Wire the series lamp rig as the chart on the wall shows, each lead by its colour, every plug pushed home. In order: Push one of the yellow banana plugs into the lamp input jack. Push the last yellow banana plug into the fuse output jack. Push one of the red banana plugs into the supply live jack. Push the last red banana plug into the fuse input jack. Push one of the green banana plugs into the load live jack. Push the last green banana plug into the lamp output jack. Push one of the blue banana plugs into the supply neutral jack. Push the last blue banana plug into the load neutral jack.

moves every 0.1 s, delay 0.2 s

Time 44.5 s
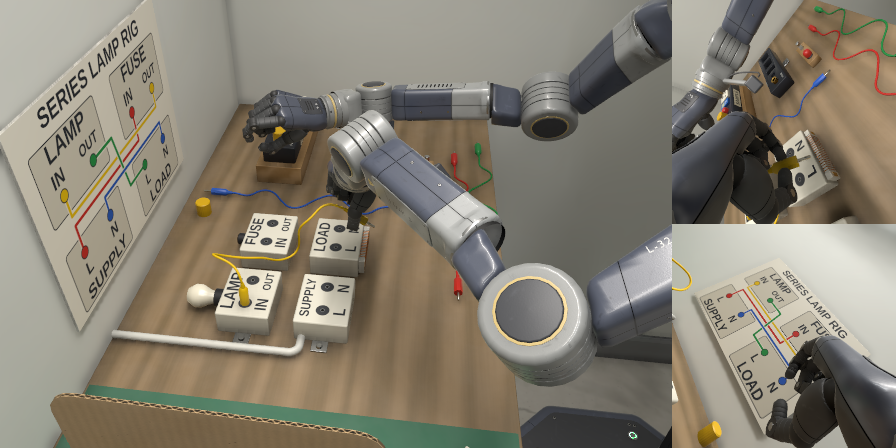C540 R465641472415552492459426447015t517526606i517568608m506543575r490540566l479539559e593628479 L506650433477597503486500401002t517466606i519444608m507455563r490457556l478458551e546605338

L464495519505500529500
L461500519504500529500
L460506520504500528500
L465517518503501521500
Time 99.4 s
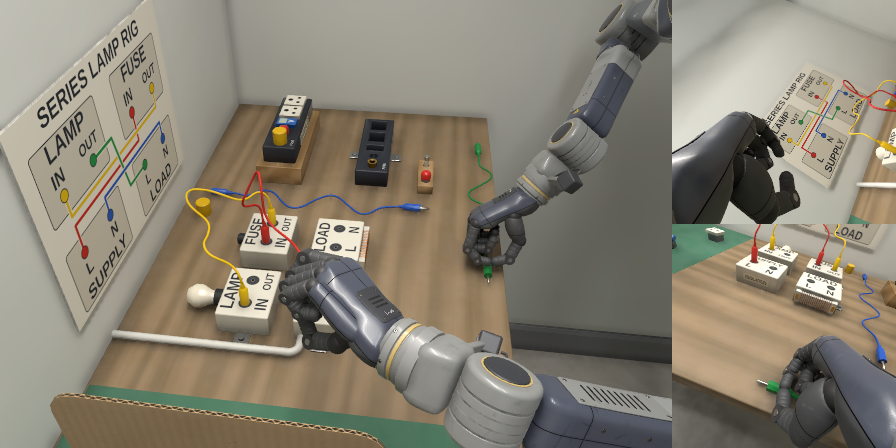C540 R563675429494591460401500515000t518538605i520550606m507544573r491540565l479539558e634609510 L489622360424556533525572435009t517470606i518436608m506457574r490460566l479461559e602642322

R501500500i500498500r499500499
hold
hold
Rt500504499r500500499
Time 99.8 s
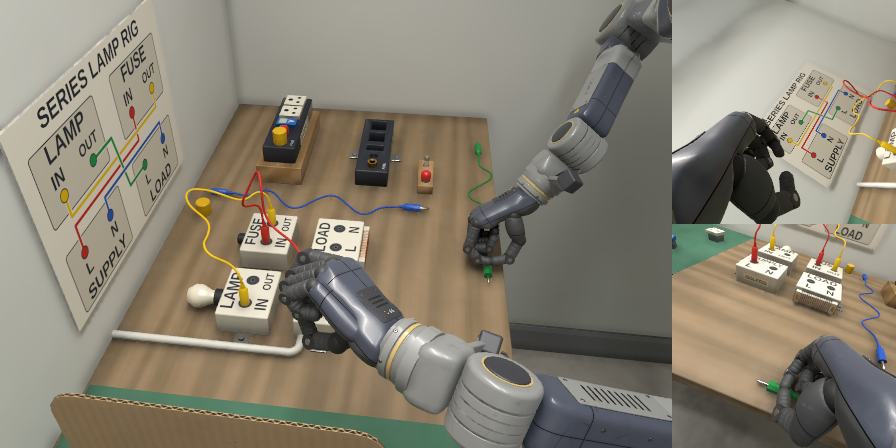C540 R563675429494591460401500515000t517539605i520550606m507544571r490541563l479540557e634608510 L489622360424556533525572435009t517470606i518436608m506457574r490460566l479461559e602642322

R501500500
hold
hold
Ri501497499
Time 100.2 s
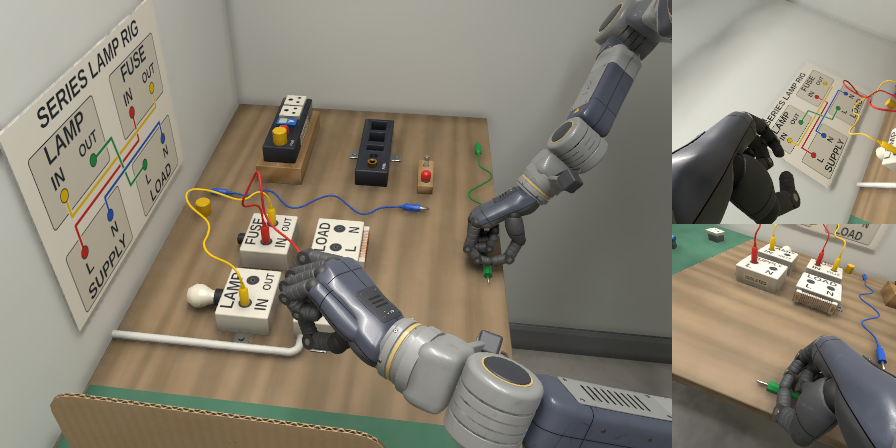C540 R563674429494591460401500515000t517539606i519550607m507544571r490540563l479540557e634608510 L489622360424556533525572435009t517470606i518436608m506457574r490460566l479461559e602642322

Ri501498499
Rt500498500i499504500m500500501r500500501
Rt500491501i499513501m500500502r500500502l500500501
Rt500487501i498518501m500500503l500500502
Rt500488502i498517501r500500502
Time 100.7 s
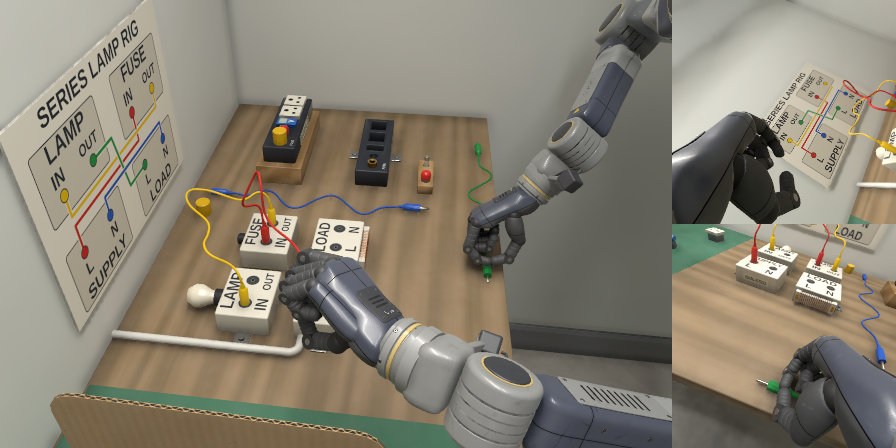C540 R563674429494591460401500515000t517538606i520552607m507544571r490540563l479540557e634608510 L489622360424556533525572435009t517470606i518436608m506457574r490460566l479461559e602642322

Rt500493501i498512501r500500502
Rt500498499i498505500l500499501
Rt500500499i500499500
R501500499500499500500i500497500
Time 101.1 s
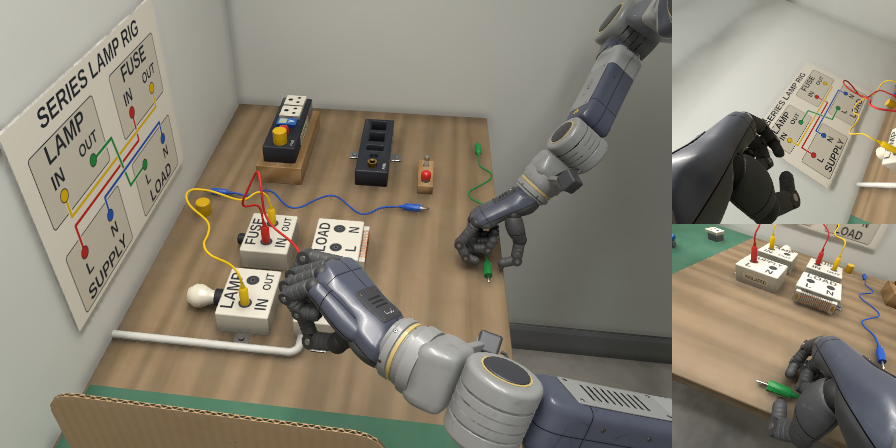C540 R563675429494591460401500515017t517526607i517571608m507544574r490540566l478540559e634608510 L489622360424556533525572435009t517470606i518436608m506457574r490460566l479461559e602642322

R501503499501494500500
R501506499501491500500
R501506499501492499500
R502504500501495500500
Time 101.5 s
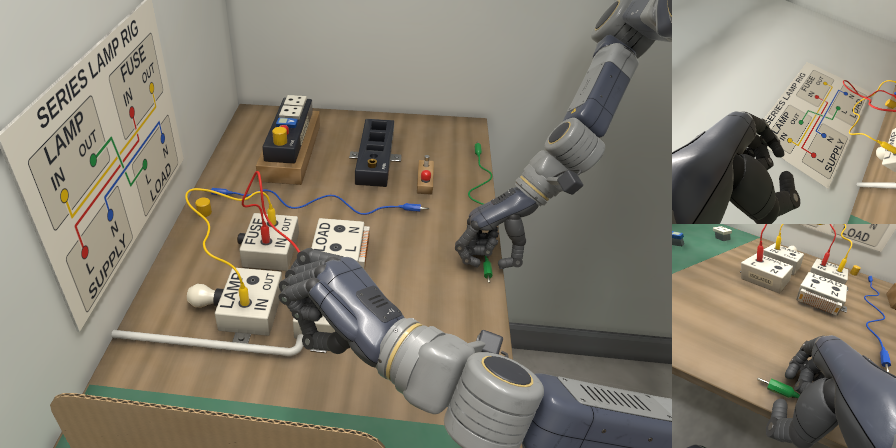C540 R564676429497592461400500507015t517526606i517568608m507544574r490540566l478539560e631606512 L489622360424556533525572435009t517470606i518436608m506457574r490460566l479461559e602642322

R502502500
hold
hold
hold
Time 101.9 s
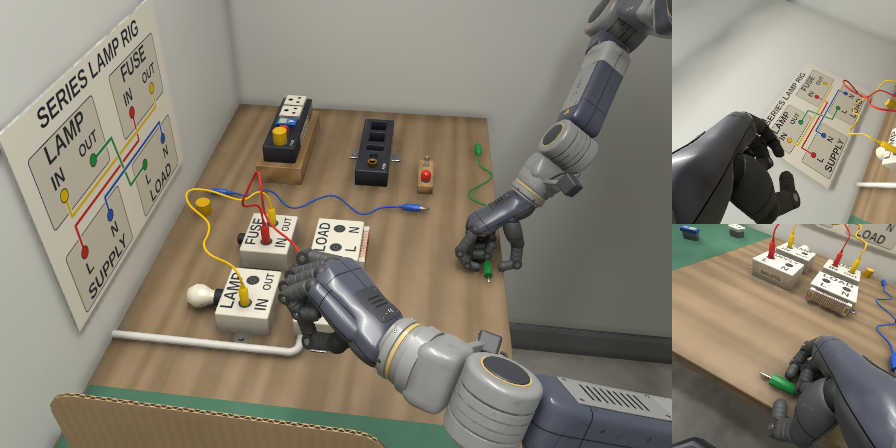C540 R564677429499592461400500503015t517526606i517568608m507544574r490540566l478539560e629605513 L489622360424556533525572435009t517470606i518436608m506457574r490460566l479461559e602642322

R500500500t500503500i500495500
R498500500
R497500500t500503500i501495500
R498500500t500503500i501495500
Ri501495500
